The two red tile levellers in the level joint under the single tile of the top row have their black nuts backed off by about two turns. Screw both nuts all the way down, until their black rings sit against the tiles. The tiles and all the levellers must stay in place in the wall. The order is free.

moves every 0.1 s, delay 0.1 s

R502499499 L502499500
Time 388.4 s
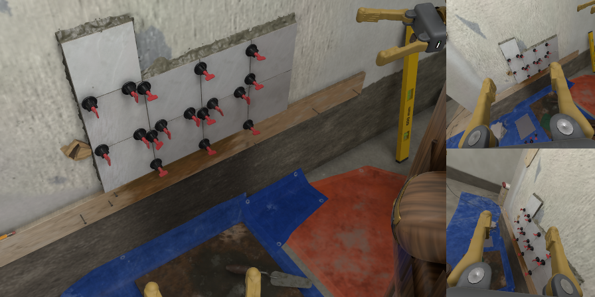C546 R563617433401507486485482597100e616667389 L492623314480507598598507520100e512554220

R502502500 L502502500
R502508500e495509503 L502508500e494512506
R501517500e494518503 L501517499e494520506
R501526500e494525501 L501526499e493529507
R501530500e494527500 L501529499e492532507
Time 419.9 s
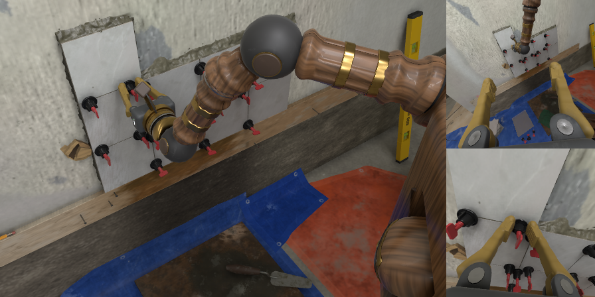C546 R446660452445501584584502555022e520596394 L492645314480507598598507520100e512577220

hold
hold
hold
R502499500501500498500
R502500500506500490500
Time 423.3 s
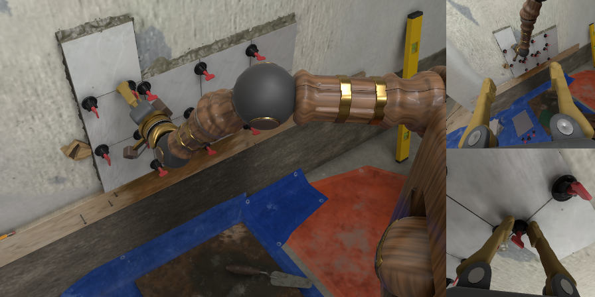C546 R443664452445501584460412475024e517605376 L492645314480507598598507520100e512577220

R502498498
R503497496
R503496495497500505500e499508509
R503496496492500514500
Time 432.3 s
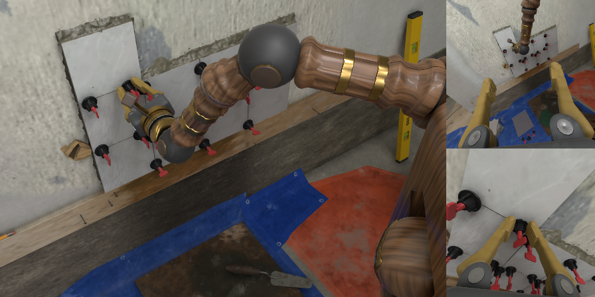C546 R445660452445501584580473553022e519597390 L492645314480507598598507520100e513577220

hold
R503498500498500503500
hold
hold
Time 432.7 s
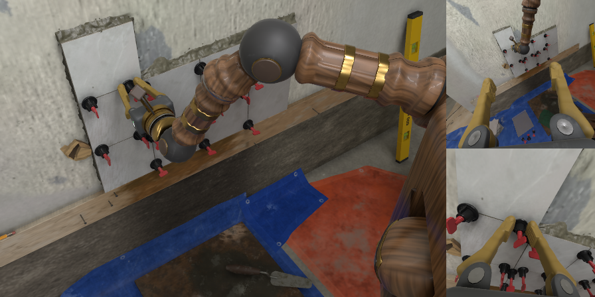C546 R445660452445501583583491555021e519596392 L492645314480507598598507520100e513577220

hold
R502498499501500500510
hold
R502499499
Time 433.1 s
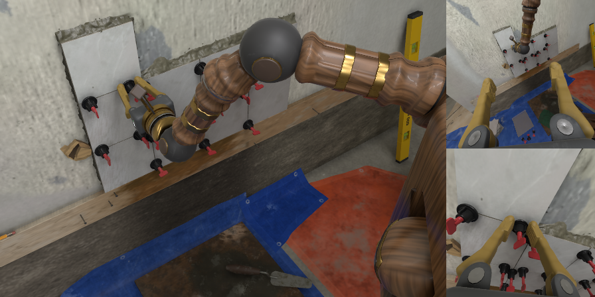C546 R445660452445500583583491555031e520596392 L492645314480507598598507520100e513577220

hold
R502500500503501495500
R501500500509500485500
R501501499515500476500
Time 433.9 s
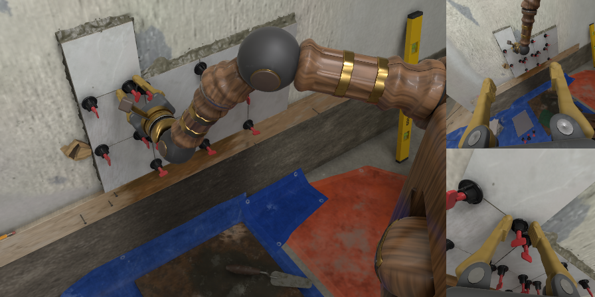C546 R445661452445500584573451548032e519598388 L492645314480507598598507520100e512577220

R501501499520500470500
R501502499519500470500
R501502499519500470500
R501501499519500470500
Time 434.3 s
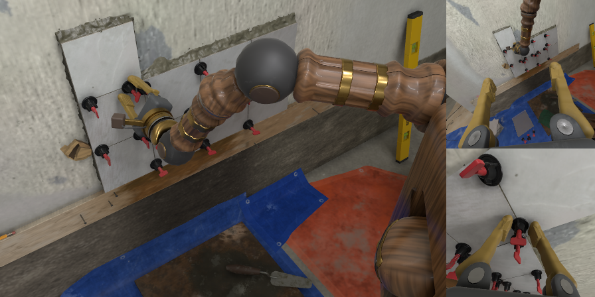C546 R445662452445500584549419532032e518600384 L492645314480507598598507520100e512577220

R501501499519500469500e498517497
R501501500519500469500
R501501500519500470500
R501501500520500470500
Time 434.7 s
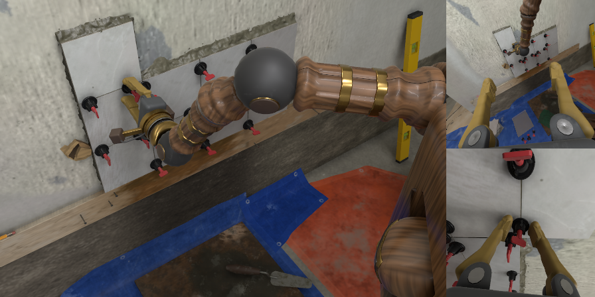C546 R444663452445501584516402511032e517601381 L492645314480507598598507520100e512577220

R501501499520500470500
R501501499519500470500e498518502
R501501499519500470500
R501502500519500470500
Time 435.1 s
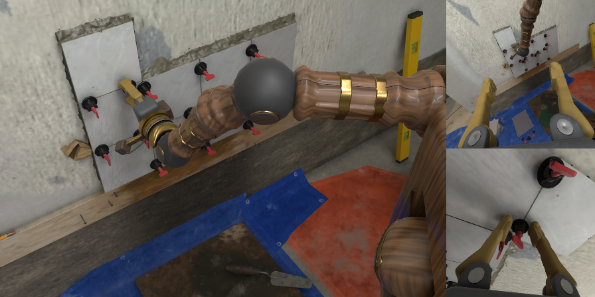C546 R444663452445500584481403488032e517604378 L492645314480507598598507520100e513577220

R501502499519500469500
R501500499516500475500
R502499499510500485500
hold
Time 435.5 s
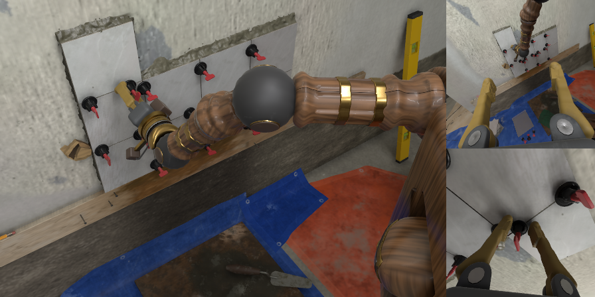C546 R443664452445500584451419468032e517606376 L492645314480507598598507520100e512577220

hold
hold
R502499500496500506500
R502499500492500512500
R502498500489500517500
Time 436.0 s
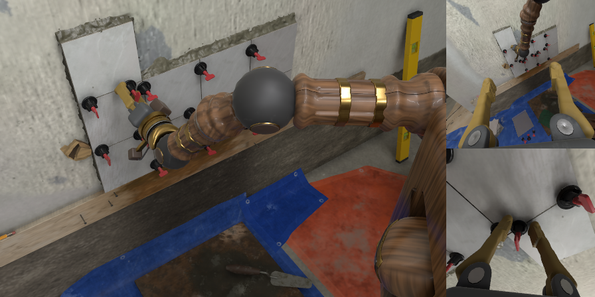C546 R443664452445500584450420467032e517606375 L492645314480507598598507520100e512577220

R503498500488500519500
R503498500488500519500
R504498501488500519500
R504497501488500519500e500507514
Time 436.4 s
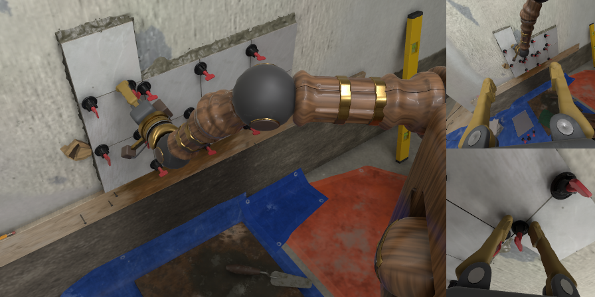C546 R443664452445500584468408479032e517605377 L492645314480507598598507520100e512577220

R504497500488500519500
R504497500488500519500
R504497501488500519500
R504497502488500519500
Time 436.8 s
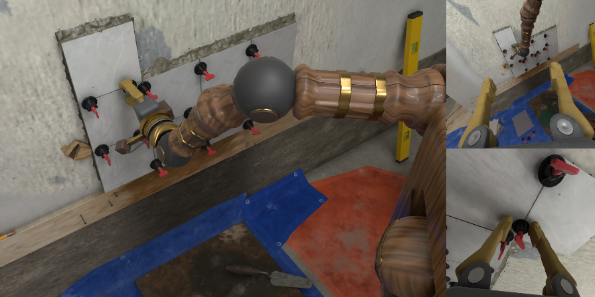C546 R444664452445500584489401493032e517604379 L492645314480507598598507520100e512577220

R504497502488500519500
R504497501490500517500
R504497500491500514500
hold
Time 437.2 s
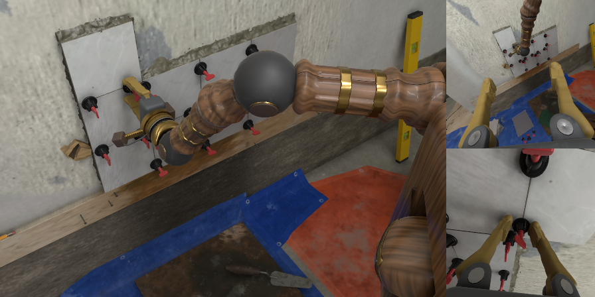C546 R445663453445500584511401508032e517602380 L492645314480507598598507520100e512577220

R503498500497500504500
hold
hold
hold
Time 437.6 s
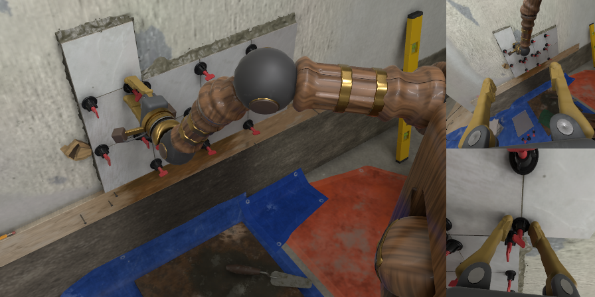C546 R445663453445501584519403513032e517602381 L492645314480507598598507520100e512577220

R503498500497500505500
R503499500494500510500
R503499501492500514500
R503499501491500515500e501510513
R504499501491500514500
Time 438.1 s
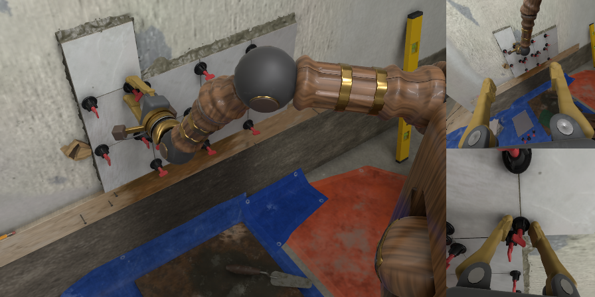C546 R445663453445500584527405518032e517601382 L492645314480507598598507520100e512577220

R505499501492500512500
R504498501495500508500
hold
R502498500499500502500
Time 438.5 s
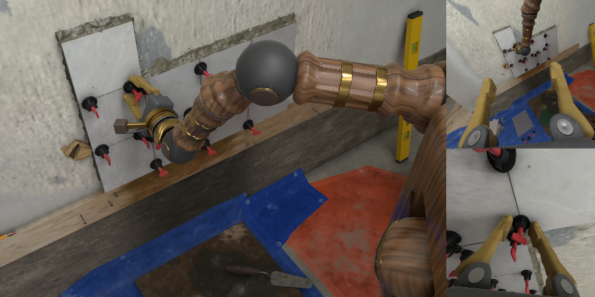C546 R446663454445501584540412527032e518600384 L492645314480507598598507520100e513577220

R502499499
hold
hold
hold
R502499500500500500478
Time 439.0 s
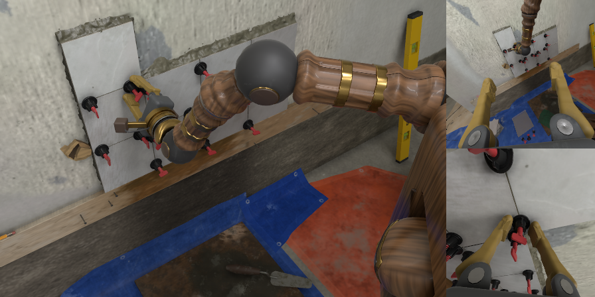C546 R446663454445500584542413528032e518600384 L492645314480507598598507520100e513577220

hold
hold
hold
R502499499502500498500
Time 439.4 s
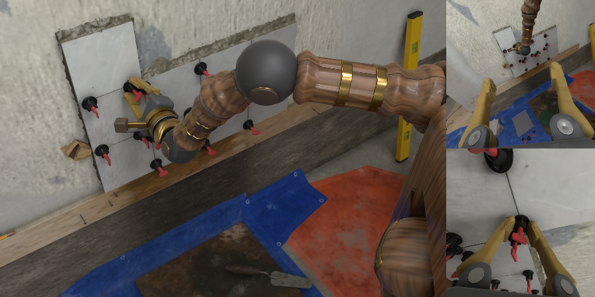C546 R446663454445500584542413528023e518600384 L492645314480507598598507520100e513577220

R502499499509500485500
R502499499518500471500
R502499499525500461500
R502499499526500460500e497518494
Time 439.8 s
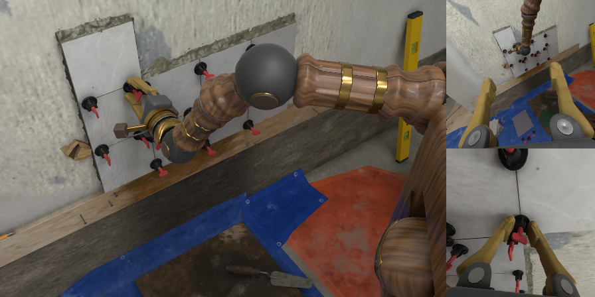C546 R446663454445501584523404516023e517601382 L492645314480507598598507520100e513577220

R502499499519500471500
hold
hold
hold
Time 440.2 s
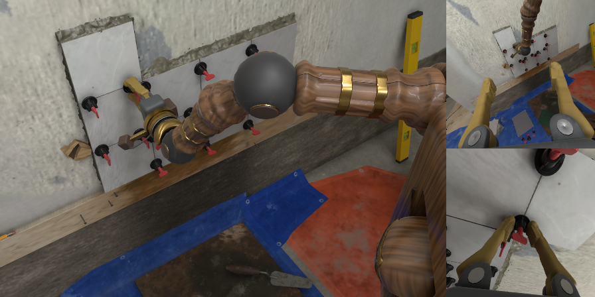C546 R446663454445500584492400495023e517602379 L492645314480507598598507520100e512577220

hold
R502499500500500500510
R502499500500500500509
hold
hold
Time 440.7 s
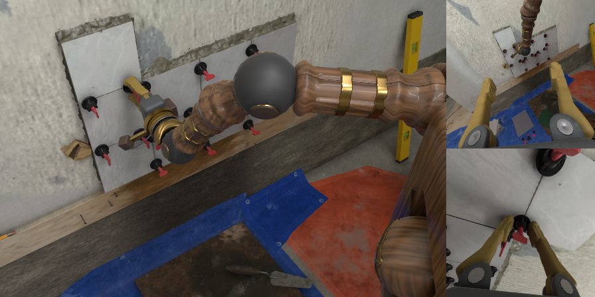C546 R446663454445500584492401495032e517602379 L492645314480507598598507520100e512577220

hold
R502499499
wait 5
R502498499
hold
hold
R502499500500500500478
hold
hold
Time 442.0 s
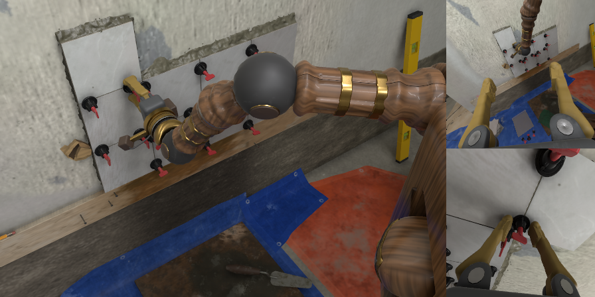C546 R446663454445500584492401495028e517602379 L492645314480507598598507520100e512577220

hold
R503498498
R504498496
R504497495494500509500
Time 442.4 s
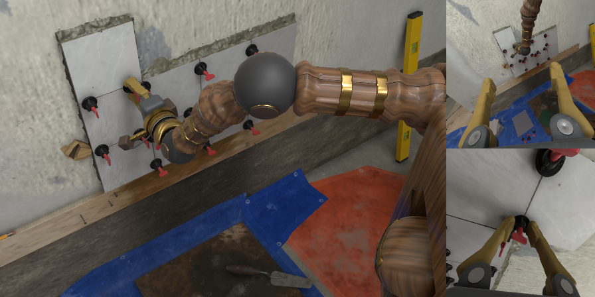C546 R446663454445500584491401495023e517602379 L492645314480507598598507520100e512577220

R504498495483500526500
R504498496474500541500
R504499497468500550500e501506521
R503499498467501553500e502507524
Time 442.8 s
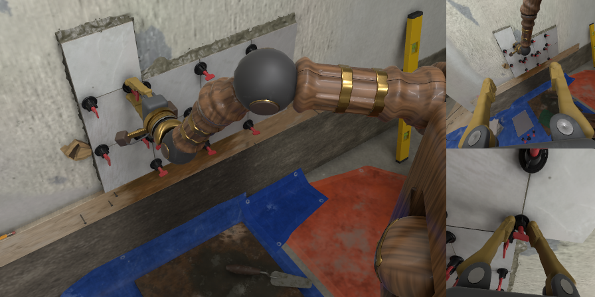C546 R446662453445500584514402510022e517601380 L492645314480507598598507520100e512577220

R503499498466501553500
R503499498466500553500
R503498498466500554500
R502498498472500545500e502511519
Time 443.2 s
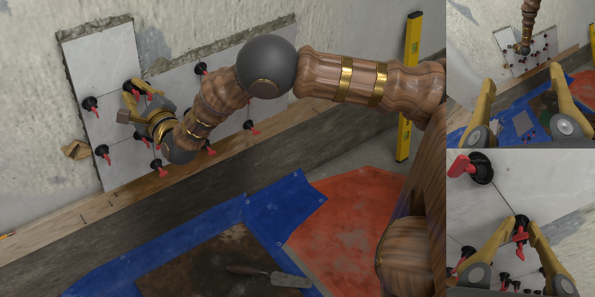C546 R446662453445500584566438543022e518599387 L492645314480507598598507520100e512577220

R502498498482500528500
hold
hold
hold
